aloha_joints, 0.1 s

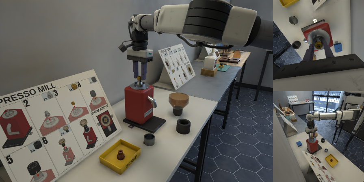R joints -26 103 97 73 76 87 -119, 846 -111 229, 0 1 -100, 96 -28 0, 33. Torso joints 645. Camera 524 583 471, 41 -83 -38, -90 -44 -1
[-0.452, 1.798, 1.698, 1.272, 1.320, 1.527, -2.082, 0.30, 0.645]

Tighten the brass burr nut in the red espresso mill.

[-0.453, 1.821, 1.728, 1.280, 1.291, 1.499, -2.542, 0.30, 0.645]
